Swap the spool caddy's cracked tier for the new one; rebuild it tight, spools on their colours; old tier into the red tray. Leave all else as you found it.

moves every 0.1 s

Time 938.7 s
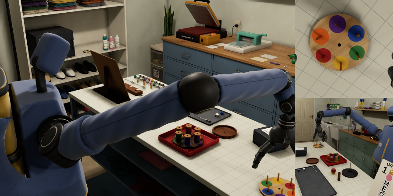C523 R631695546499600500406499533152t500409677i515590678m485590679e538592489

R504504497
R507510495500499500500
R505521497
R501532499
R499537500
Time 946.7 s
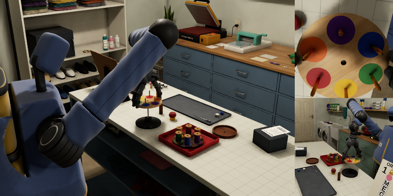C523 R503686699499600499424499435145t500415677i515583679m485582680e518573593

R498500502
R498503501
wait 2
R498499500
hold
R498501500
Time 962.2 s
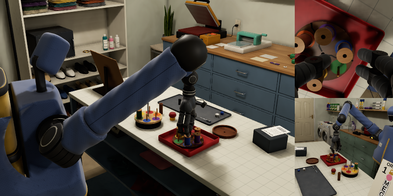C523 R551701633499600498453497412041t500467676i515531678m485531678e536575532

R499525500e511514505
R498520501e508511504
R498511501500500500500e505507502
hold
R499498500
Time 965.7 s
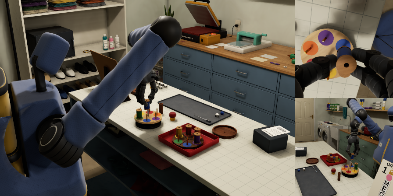C523 R502684687498600498430497429018t500479676i515521678m485519677e520569581

R496510503t500511496i500490497m500492497
Rt500508497i500492497m500495498
R499499500500500500500i500492498
hold
R499501501
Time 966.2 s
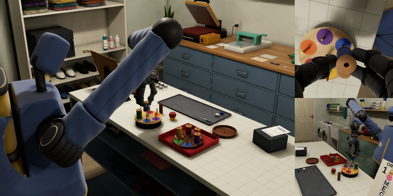C523 R501686687498600498430497429019t500479676i515521678m485520677e521571583

R500508501499500500500
R501515501497500500500
R500520502
R499522502e505511510
R499522500
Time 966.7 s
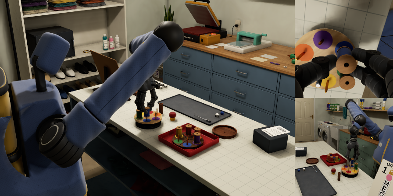C523 R502696687498600495430495429019t500479676i515521678m485520677e523575587

R499520499t500506498i500494498m500496499
R499512500t500502499i500498499m500499499
Rt500499500i500501500m500501500
Rt500498500i500502500m500502500
R498499500t500497500i500503500m500503500
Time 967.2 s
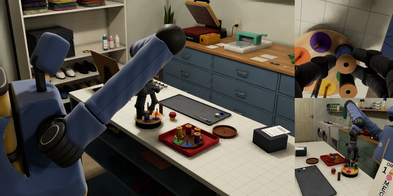C523 R502700687498600495430495429023t500476676i515523678m485521677e525578588

Rt500496500i500504500m500504500
Rt500492500i500508500m500509500
Rt500493500m500508501
hold
Rt500498500
hold
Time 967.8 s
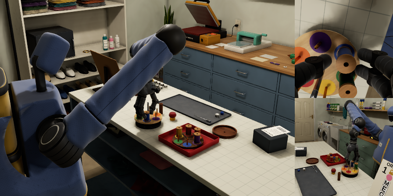C523 R502700687498600495430495429041t500468676i515532678m485531678e525578588

Rm500501500
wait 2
R499485501
R500473500
R504473497500501500500
R511483493500503500500
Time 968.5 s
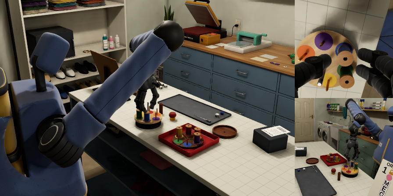C523 R503691686498600496429496430041t500468676i515532678m485531678e523574585

R524492487500505500500e505497484
R536498480500507500500
R545500474500508500500
R550500470500509499500
R552500469500510499500
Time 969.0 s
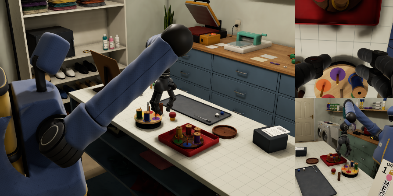C523 R526691673497600497420496440041t500468676i515532678m485531678e529574571

R553500470500511499500e514506468
R553500471501511499500e512505470
R553499470501510499500e511506472
R551500470500509499500e511508475
R548500473500509499500e509508479
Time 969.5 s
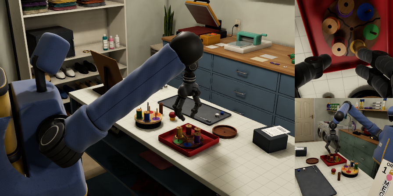C523 R555691657497600499410496457041t500468676i515532678m485531678e536577554

R538499479500508499500
R527499485500506499500
R513499492
hold
hold
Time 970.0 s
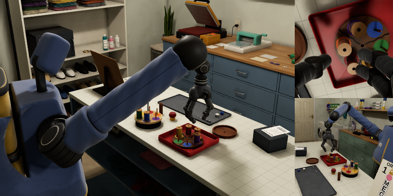C523 R566692651497600499407497463041t500468676i515532678m485531678e538579548

hold
R499508499
R499519498500501499500
R499527498
R499529499
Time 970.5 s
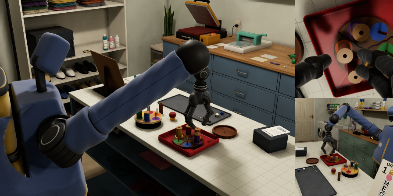C523 R566700651498600499407498464041t500468676i515532678m485531678e541583548

R498526500e509514504
R498520501
R498510501500500500500
hold
R499499500
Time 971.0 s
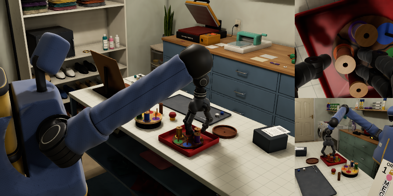C523 R565708651498600499407497464041t500468676i515532678m485531678e544587549

Rt500503500i500496500m500496500
Rt500511500i500488500m500488500
Ri500488500m500488500
Rt500501500i500499500m500499500
Rt500504499i500496499m500496499
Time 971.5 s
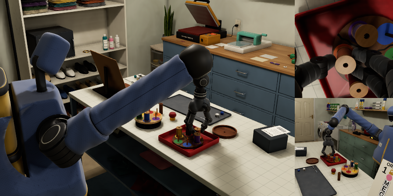C523 R566708651498600499407497464025t500475676i515523678m485523678e544588549

Rt500510496i500492497m500493497
Rt500515495i500488496m500488496
hold
Ri500489497
hold
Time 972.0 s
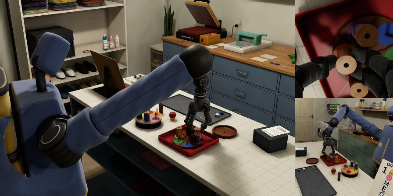C523 R566708651498600499407497464019t500479675i515521678m485519677e544588549

Rt500507498i500492498m500495499
R499496501
R499482501
R499466501t500508497
R498453501
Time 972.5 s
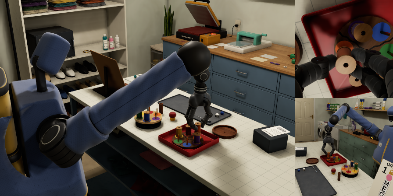C523 R566699651498600499407498464019t500478676i515521678m485519677e542584548

R496450502500499500500e483475501
R490459509499495500500
R482472519499490500500t500509497i500492497
R471485532499483500500t500510497
R462492542500478500500i500491497m500494498
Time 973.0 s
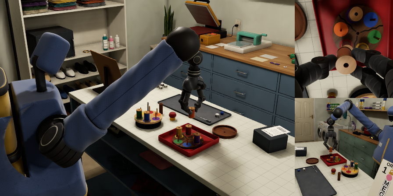C523 R556683661498600498415497447019t500478676i515521678m485519677e533573554

R456495548500475500500e483491542
R454495550500473500500t500511496i500490497m500493498e479491545
R453494550500472500500t500512495i500489496m500492497e477492546
R452494550500473501500e476494546
R453494550501473501500e474494545
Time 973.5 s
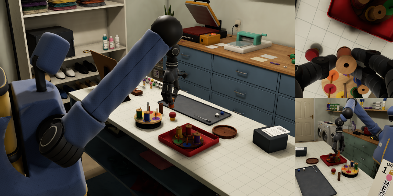C523 R532680687499600497452497413018t500479675i515521678m485519677e520568579

R455496549501474501500
R461499542501477500500
R469503533501482500500
R481511520501489500500
R491517509501495500500
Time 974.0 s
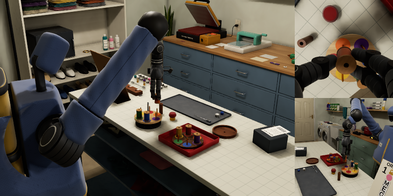C523 R516683705500600497483497402018t500479675i515521678m485519677e509567597

R497513502
hold
hold
R498499500500500500500
R499501500
